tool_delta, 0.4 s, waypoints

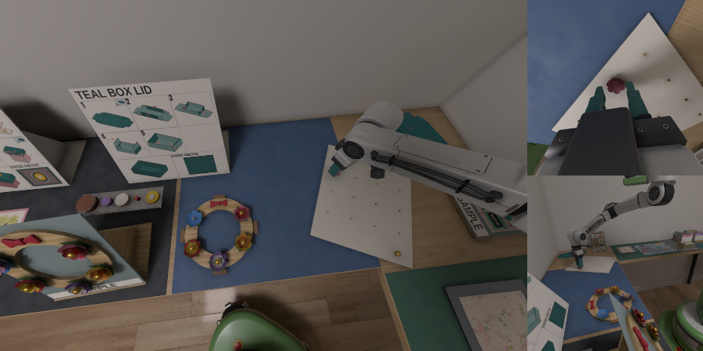R 254 534 266, 0 100 0, 83 0 56, 40. Base. Head 29 66. Camera 575, 0 91 41, 100 0 0

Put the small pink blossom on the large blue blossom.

R501501516 B500500500 E498499
